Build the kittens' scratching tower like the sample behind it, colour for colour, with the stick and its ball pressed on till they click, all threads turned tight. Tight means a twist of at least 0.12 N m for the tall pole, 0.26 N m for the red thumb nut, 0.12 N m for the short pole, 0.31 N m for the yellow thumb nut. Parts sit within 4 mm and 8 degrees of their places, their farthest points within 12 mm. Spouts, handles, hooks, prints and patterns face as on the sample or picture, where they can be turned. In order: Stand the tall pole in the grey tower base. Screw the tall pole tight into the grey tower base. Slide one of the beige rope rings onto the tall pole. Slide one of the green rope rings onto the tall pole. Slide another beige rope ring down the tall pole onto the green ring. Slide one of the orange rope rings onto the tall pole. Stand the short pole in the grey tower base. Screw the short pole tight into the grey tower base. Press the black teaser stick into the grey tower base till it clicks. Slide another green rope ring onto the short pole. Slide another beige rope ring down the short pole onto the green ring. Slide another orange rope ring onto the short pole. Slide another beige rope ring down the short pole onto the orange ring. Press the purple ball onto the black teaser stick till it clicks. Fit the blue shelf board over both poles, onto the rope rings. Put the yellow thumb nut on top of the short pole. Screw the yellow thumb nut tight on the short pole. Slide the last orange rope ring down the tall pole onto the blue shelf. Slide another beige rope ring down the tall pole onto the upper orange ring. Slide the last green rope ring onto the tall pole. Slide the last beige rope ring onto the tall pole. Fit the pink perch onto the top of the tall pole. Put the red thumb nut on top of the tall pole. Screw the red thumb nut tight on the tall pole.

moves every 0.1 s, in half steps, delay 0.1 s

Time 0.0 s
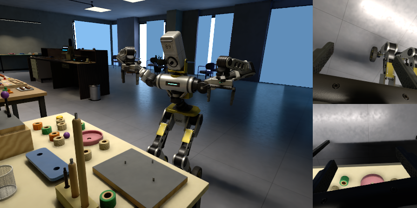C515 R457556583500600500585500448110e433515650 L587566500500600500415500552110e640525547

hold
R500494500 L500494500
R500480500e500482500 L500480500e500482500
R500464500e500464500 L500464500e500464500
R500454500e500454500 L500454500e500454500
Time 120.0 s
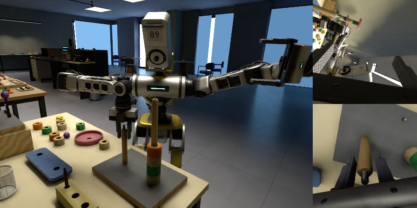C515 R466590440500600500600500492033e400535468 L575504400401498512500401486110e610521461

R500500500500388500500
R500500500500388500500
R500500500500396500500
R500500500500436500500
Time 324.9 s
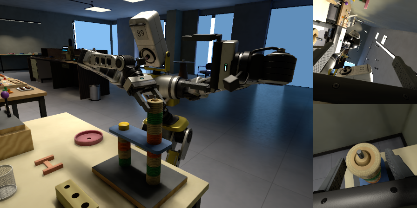C515 R500546410556564447431500427073e418511489 L516504383414498552494401487110e574520424

R480488516
R464482534
R448482548502500501500
R436498557502500504500
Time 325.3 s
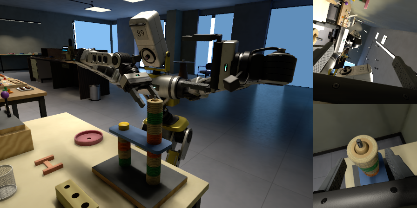C515 R495543415556564447431500427073e413510493 L516504383414498552494401487110e574520424

R430520558504498505500
R425542559507498507500e440514557
R422556560507498507500e442520558
R422558560507498507500e443528561
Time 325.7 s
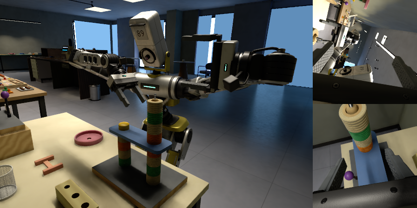C515 R477550429553569450432499427073e397512508 L516504383414498552494401487110e574520424

R422560560507496507500e447534561
R422560560509496508500
R422558560509498508500
R421558561507498507500
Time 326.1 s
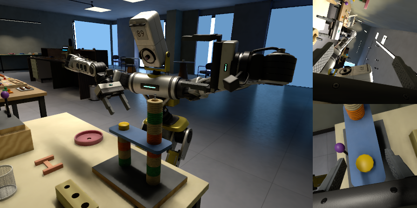C515 R462561441551573455433500425073e388518519 L516504383414498552494401487110e574520424

R421560561506498509500
R422560560506498509500
R422558560509496508464
R421558561509496508500e486532579
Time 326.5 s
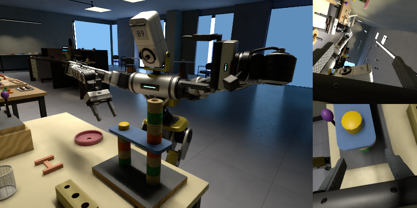C515 R445574454547578459435499424072e381527535 L516504383414498552494401487110e574520424

R422558560506498509500
R422558560506498509500
R420560559507498507500
R420558559507498507500
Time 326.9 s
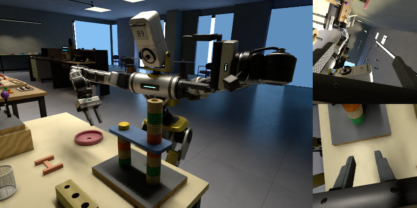C515 R428586467543582464436500423037e378535552 L516504383414498552494401487110e574520424

R421558561508498510500
R421558561508498510500
R422558560506498509500
R420558559506498509500
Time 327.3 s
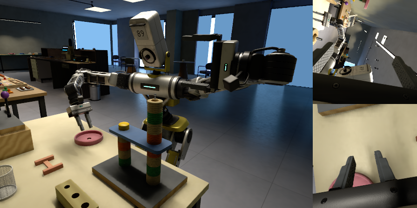C515 R409600482538587469437500422037e381544570 L516504383414498552494401487110e574520424

R423556558506498509500
R435548551507498507500
R446538541506498506500
R463526529
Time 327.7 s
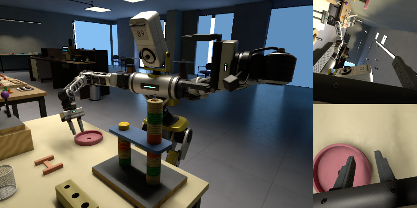C515 R396610492535590473439500421037e384546576 L516504383414498552494401487110e574520424

R478516517
R489508507502500501500
hold
hold
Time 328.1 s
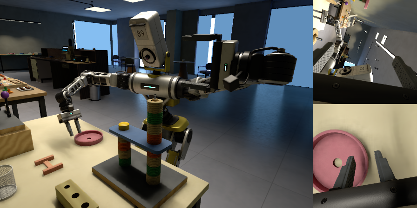C515 R391613495534591474439500421037e385547578 L516504383414498552494401487110e574520424

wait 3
R501508498
R503518499499500502500
R502532501
R502540501
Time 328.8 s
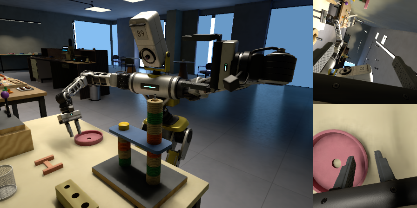C515 R392615495533591474439500421037e385547578 L516504383414498552494401487110e574520424

R500540500
R500536500
R500526500
R500518500
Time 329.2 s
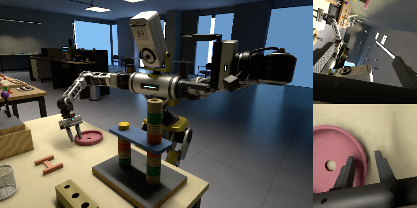C515 R392623495533591474439500421037e384547576 L516504383414498552494401487110e574520424

hold
hold
R500500500
R500500500500500500464
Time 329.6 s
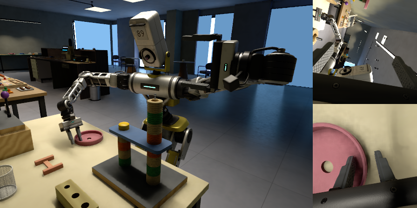C515 R392626495533591474439500421037e383548575 L516504383414498552494401487110e574520424

hold
hold
hold
hold
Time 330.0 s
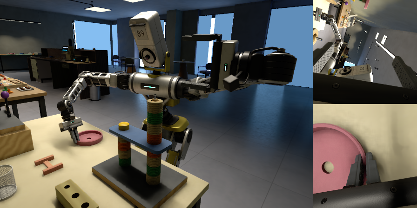C515 R392626495533591474439499421007e383548575 L516504383414498552494401487110e574520424

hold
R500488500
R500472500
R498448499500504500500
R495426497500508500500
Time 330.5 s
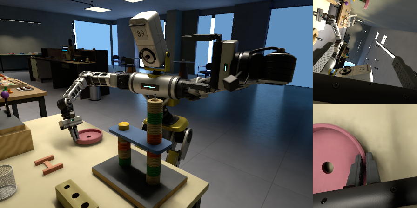C515 R392622495533591474439499421007e384547576 L516504383414498552494401487110e574520424

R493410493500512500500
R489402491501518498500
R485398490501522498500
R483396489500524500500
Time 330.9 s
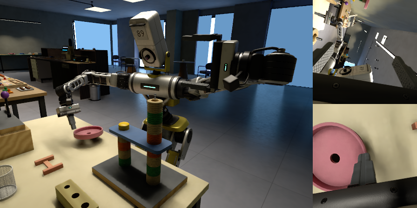C515 R390602493530591470430500429000e386546580 L516504383414498552494401487110e574520424

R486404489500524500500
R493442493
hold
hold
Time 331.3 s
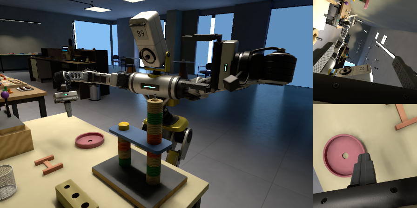C515 R387586492525591467421499438000e386545580 L516504383414498552494401487110e574520424

R503510499500498500500
R507522497500494500500
R514544492500488500500
R519562488500484500536
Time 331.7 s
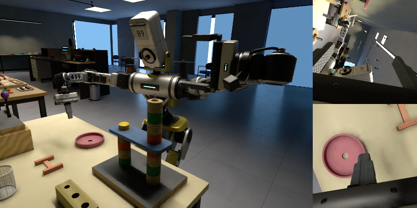C515 R389591491527591468424499435000e385545580 L516504383414498552494401487110e574520424

R525576487501480498500
R525582487500478500500
R521574489500480500500
R517558492500486500500
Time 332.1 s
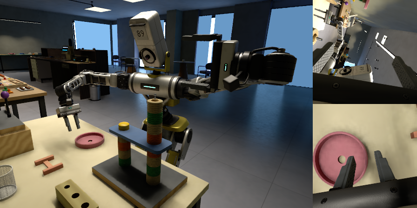C515 R393606489532591472434500425036e384546576 L516504383414498552494401487110e574520424

R511538493500490500500
R507524497500494500500
R503510499
hold
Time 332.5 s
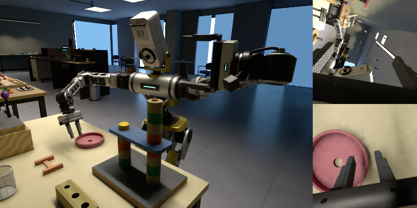C515 R396613487534591475439500421036e382547571 L516504383414498552494401487110e574520424

hold
R500508500
R501518498
R501530498498500499500
R500540500
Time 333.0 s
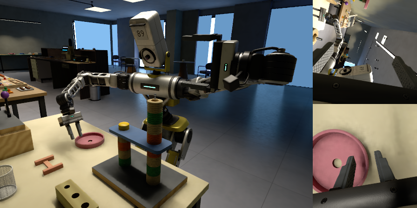C515 R396615487533591475439500421036e382547571 L516504383414498552494401487110e574520424

R500542500
R500536500
R500526500
R500518500
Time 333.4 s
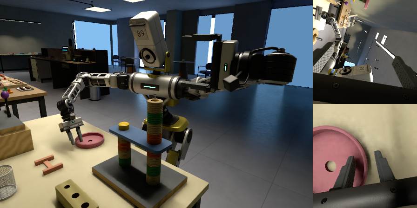C515 R396623487534590474439500421036e381549569 L516504383414498552494401487110e574520424

hold
hold
R500500500500500500464
hold
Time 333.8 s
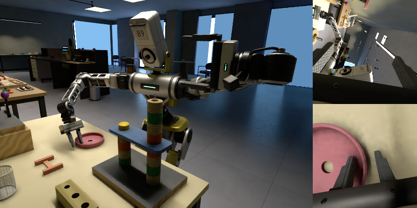C515 R396626487534590474439500421036e381549568 L516504383414498552494401487110e574520424

hold
hold
hold
hold
R500488500
